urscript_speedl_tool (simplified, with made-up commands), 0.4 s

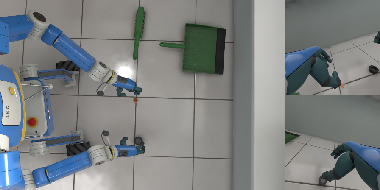R -59 1741 -43, 24 89 38, 94 -11 -33, 62, tips 15 8 125, 21 85 126, 4 85 125. L -76 1745 172, 15 88 -45, -99 11 -11, 22, tips 16 -21 106, 17 -72 107, 6 -44 74. Base. Camera 1926, -1 100 10, 100 1 0

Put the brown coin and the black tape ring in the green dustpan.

right: speedl(in_tool([-0.038, -0.010, 0.077, 0.00, 0.00, 0.00]), a=5)
right: rq_move(91)
right: set_thumb([0.000, 0.000, 0.000])
right: set_index([0.000, 0.000, 0.000])
right: set_middle([0.000, 0.000, 0.000])
left: speedl(in_tool([-0.040, 0.008, 0.077, 0.00, 0.00, 0.00]), a=5)
left: rq_move(196)
left: set_thumb([0.000, 0.000, 0.000])
left: set_index([0.000, 0.000, 0.000])
left: set_middle([0.000, 0.000, 0.000])
set_base([0.000, 0.000, 0.000])
